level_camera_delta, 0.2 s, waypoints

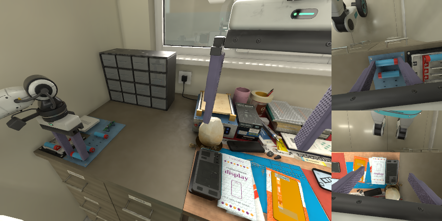R 141 143 178, 0 100 0, -89 0 46, 128. L -328 403 341, 4 100 -2, -94 4 33, 64. Base. Camera 430, 0 53 84, 100 0 0

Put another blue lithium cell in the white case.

L500491500500500500494 B500500500
